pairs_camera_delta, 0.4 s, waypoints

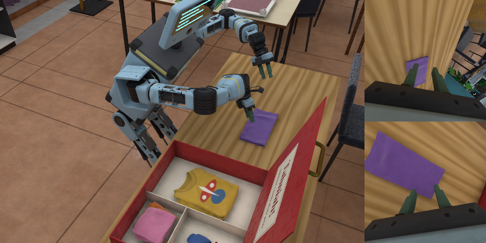R 341 -20 1731, 32 82 48, 20 43 -88, 44. L 464 -247 1886, 31 93 19, 65 -6 -76, 35. Base. Camera 2056, 0 -74 -67

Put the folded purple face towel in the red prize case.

R: position x=+29 y=-11 z=+9 rotation rx=+5.8 ry=+10.8 rz=+10.1 grip=+4 | L: position x=+12 y=-15 z=+4 rotation rx=+0.5 ry=+1.4 rz=-0.1 | base forward=+0 left=+0 turn_left=+0.0
